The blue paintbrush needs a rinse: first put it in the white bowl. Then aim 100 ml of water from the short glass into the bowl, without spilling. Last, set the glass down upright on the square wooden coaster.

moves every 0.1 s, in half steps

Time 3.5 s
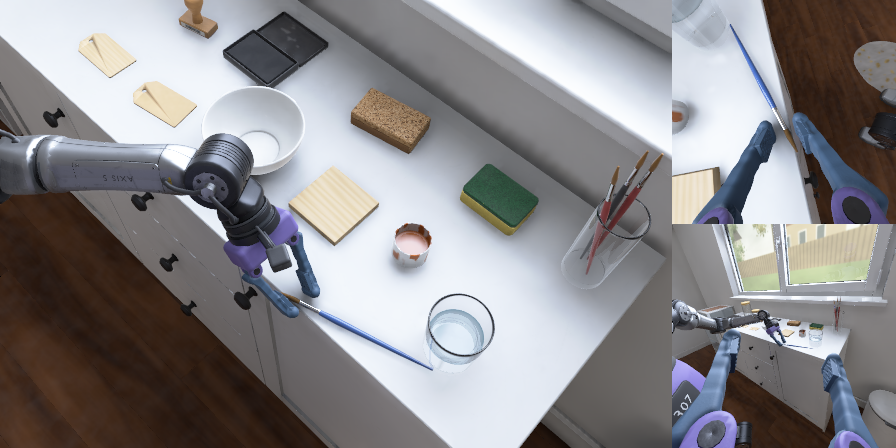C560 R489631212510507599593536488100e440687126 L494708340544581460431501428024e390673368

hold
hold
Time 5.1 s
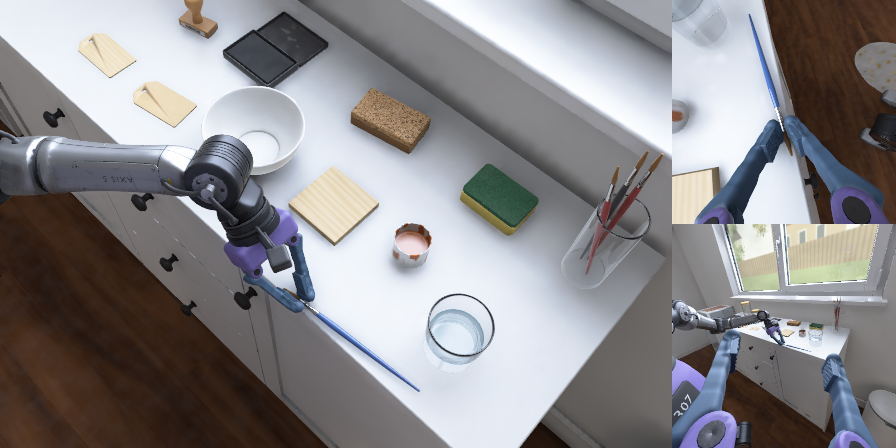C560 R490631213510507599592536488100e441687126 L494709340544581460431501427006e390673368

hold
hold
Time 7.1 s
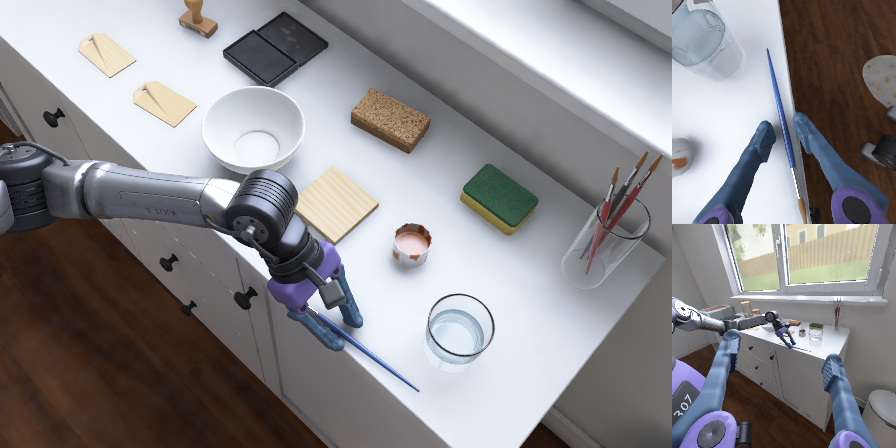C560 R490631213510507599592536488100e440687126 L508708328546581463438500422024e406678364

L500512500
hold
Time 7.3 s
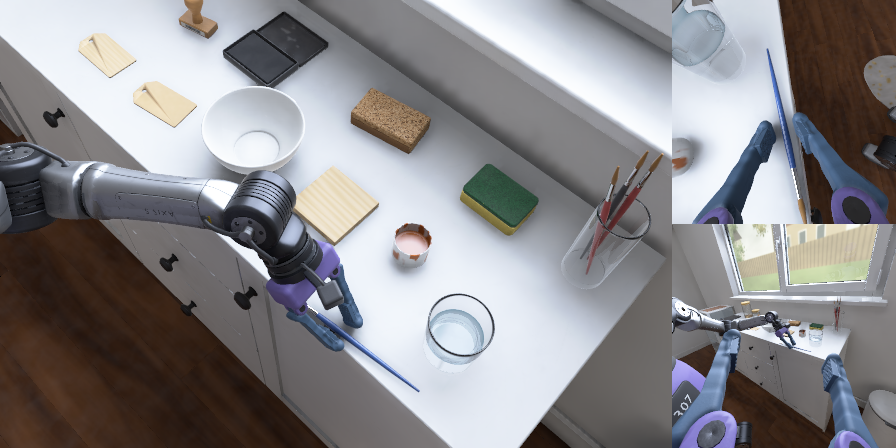C560 R489631213510507599593536488100e440687126 L508708328547581464438501422024e405678364

hold
L500510500500500500476
hold
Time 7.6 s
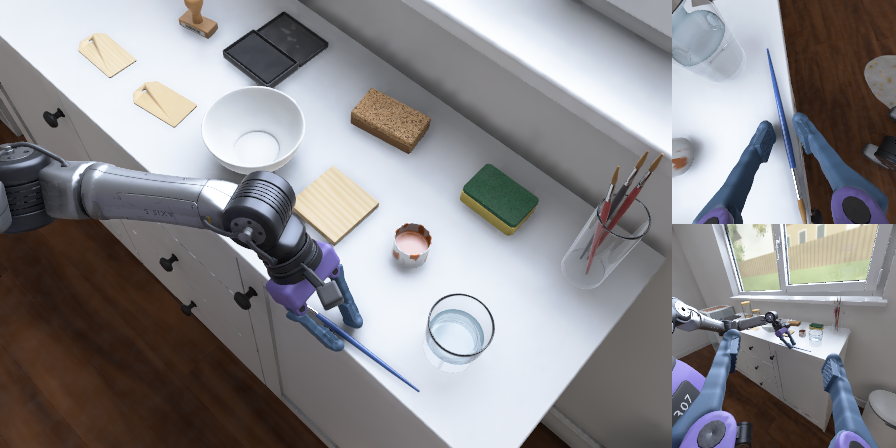C560 R489631213510507599592536488100e440687126 L508708328547580464438501422024e405678364

hold
hold
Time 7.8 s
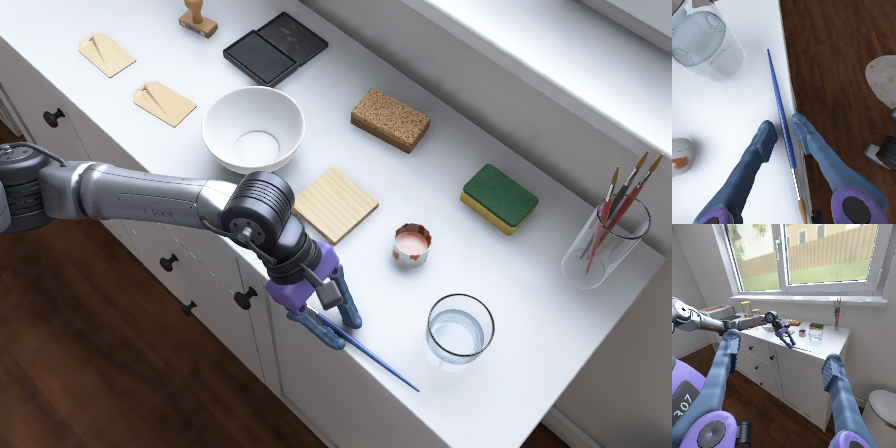C560 R489631213510507599592536488100e440687126 L508708328547580463438501422011e405678364

hold
hold
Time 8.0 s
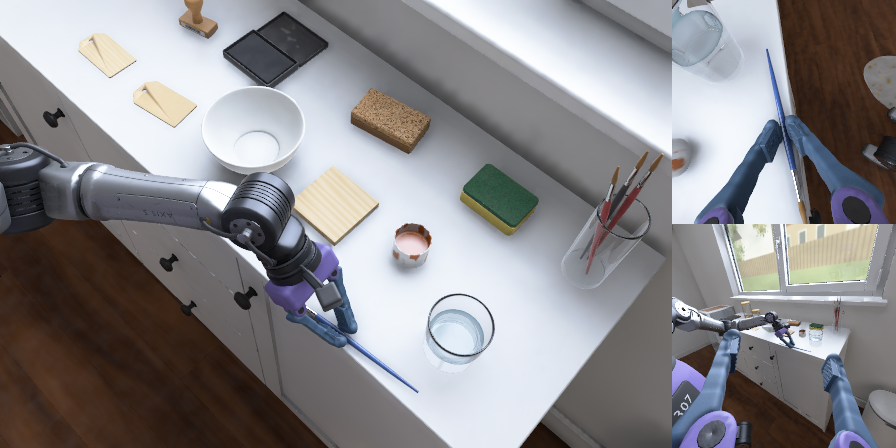C560 R489631213510507599592536488100e440687126 L508709328547580463438500422007e405678364

hold
hold
L499498506
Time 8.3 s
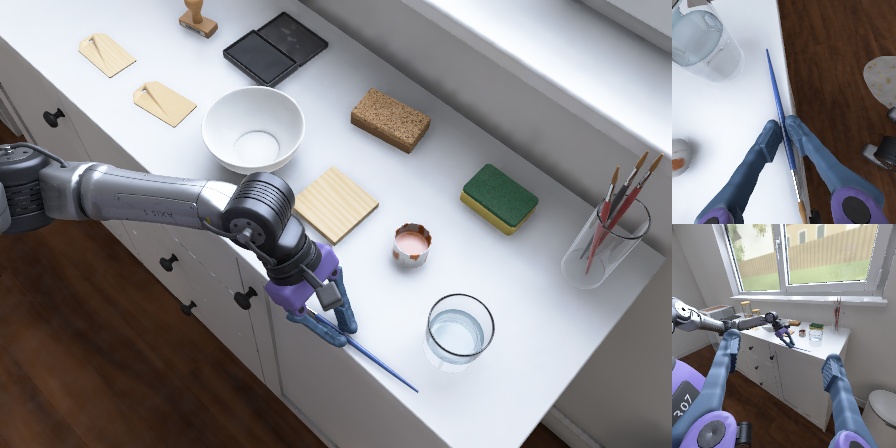C560 R489631213510507599592536488100e440687126 L508709328547580463438500422007e405678364

L493488511
L481470518
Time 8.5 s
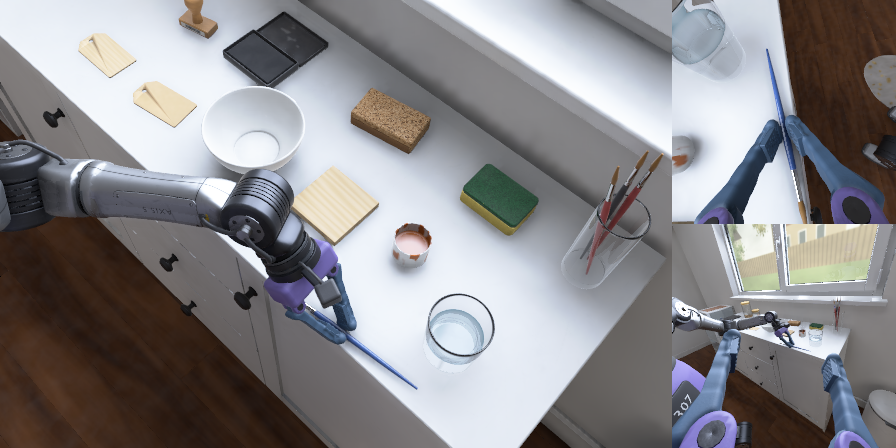C560 R490631213510507599592536488100e441687126 L507708329547581464438501422007e404677365

L470456529e474474520
L460448544500498500500e460466526
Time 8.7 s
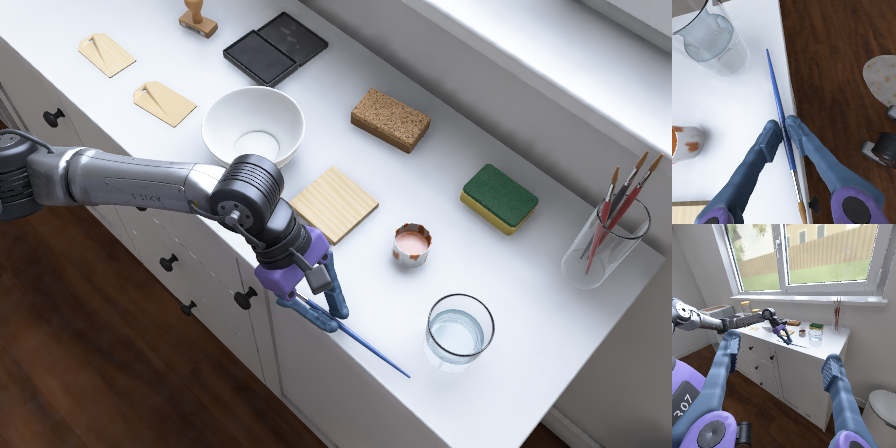C560 R489631213510507599592536488100e441687126 L504703332547581464438501422007e401674367

L453446554498496500500e450462527
L457452560498490500500e449470519
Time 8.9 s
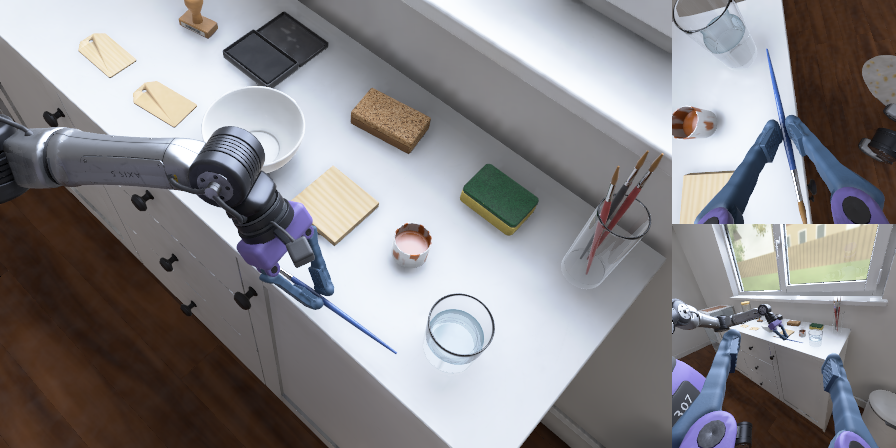C560 R490631213510507599592536488100e441687126 L498697338548580464439501420007e395670370

L466462565500484500500e454486506
L480472568500476498500
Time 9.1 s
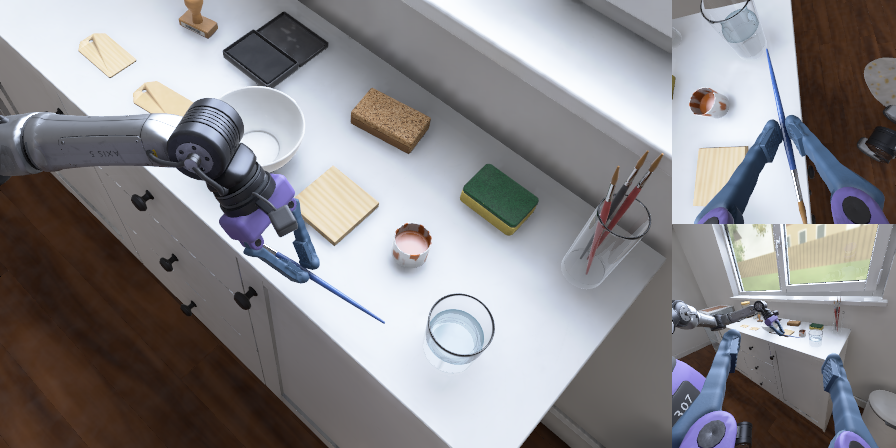C560 R490631213510507599592536488100e440687126 L494692345550580467444501417007e390668371

L490482569500468496500
L496486571501464494500
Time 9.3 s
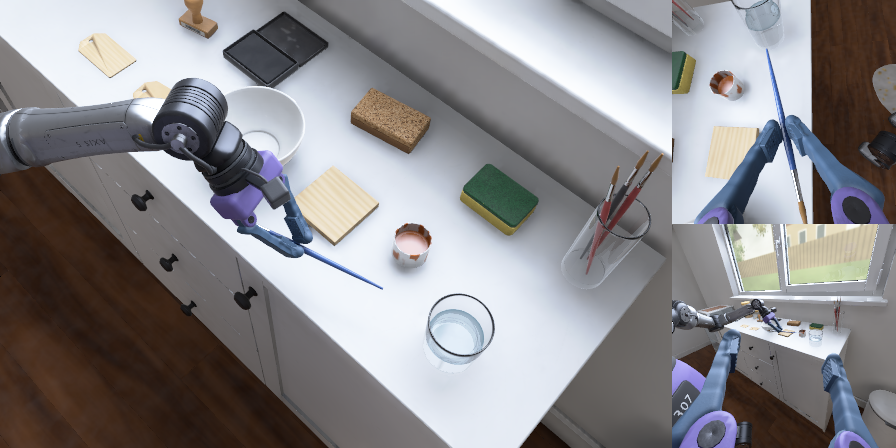C560 R490631213510507599592536488100e440687126 L493690353555579473454501411007e386669370

L498486572501464494500
L498486572500464496500
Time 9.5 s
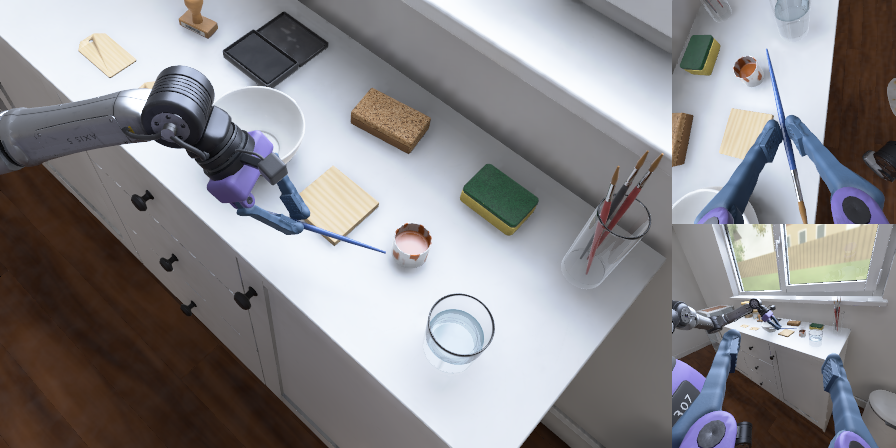C560 R489631213510507599592536488100e440687126 L493688361560578481467503406007e383671369

L498486572500462496500
L498486570499462494500
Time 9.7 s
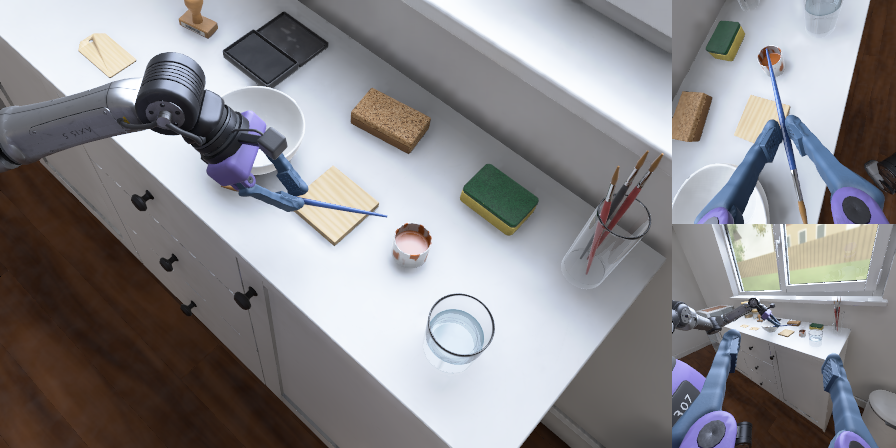C560 R490631213510507599592536488100e440687126 L492687369563577489481502402007e382672368

L498488570501464494500
L498488572501464494500
